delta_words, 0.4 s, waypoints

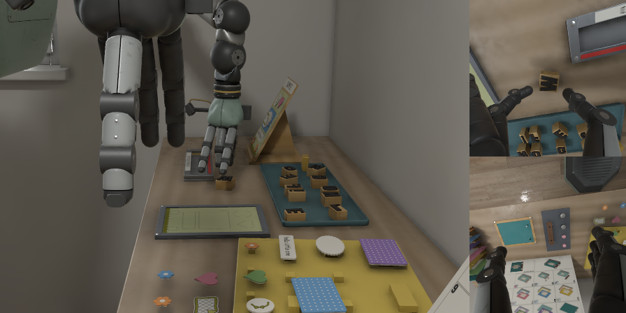R -73 106 405, 0 100 0, -1 0 100, 126, tips 0 -75 145, 23 74 147, 0 74 147, -23 74 147. L -18 339 1186, -2 100 -3, 25 3 97, 46, tips 0 33 145, 23 -103 129, 0 -31 147, -23 -102 129. Base. Camera 398, 0 26 96, 100 -1 0

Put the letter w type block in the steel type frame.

R right 0 tipaway 0 L right 2 down 24 tipaway 0 close 4t500497500i500500500m500504500r500500500 B500500500
